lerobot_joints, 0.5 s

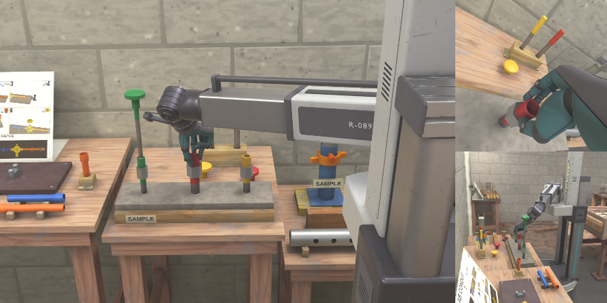R joints -60 84 197 -38 -82 90, 495 552 921, 1 0 -100, 91 -42 1, 27, tips 14 26 122, 25 68 123, 6 68 122, -8 30 70, -17 30 61. Torso joints 695. Base. Camera -830 449 1566, 90 1 -43, 0 -100 -2
{"j1.pos": -60.0, "j2.pos": 83.8, "j3.pos": 197.3, "j4.pos": -37.6, "j5.pos": -81.8, "j6.pos": 89.8, "grip.pos": 29, "thumb_x.pos": 13.5, "thumb_y.pos": 26.0, "thumb_z.pos": 121.8, "index_x.pos": 24.5, "index_y.pos": 67.6, "index_z.pos": 123.3, "middle_x.pos": 5.9, "middle_y.pos": 68.0, "middle_z.pos": 122.3, "ring_x.pos": -7.6, "ring_y.pos": 29.8, "ring_z.pos": 70.0, "little_x.pos": -16.6, "little_y.pos": 29.9, "little_z.pos": 60.8, "t1.pos": 694.8, "forward.pos": 0.0, "left.pos": 0.0, "turn_left.pos": 0.0}

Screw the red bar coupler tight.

{"j1.pos": -53.4, "j2.pos": 83.0, "j3.pos": 122.9, "j4.pos": -18.0, "j5.pos": -49.9, "j6.pos": 30.3, "grip.pos": 38, "thumb_x.pos": 14.7, "thumb_y.pos": 22.5, "thumb_z.pos": 122.0, "index_x.pos": 23.5, "index_y.pos": 73.6, "index_z.pos": 123.3, "middle_x.pos": 5.9, "middle_y.pos": 72.6, "middle_z.pos": 123.3, "ring_x.pos": -8.8, "ring_y.pos": 30.7, "ring_z.pos": 76.9, "little_x.pos": -17.7, "little_y.pos": 31.8, "little_z.pos": 69.1, "t1.pos": 694.8, "forward.pos": 0.0, "left.pos": 0.0, "turn_left.pos": 0.0}
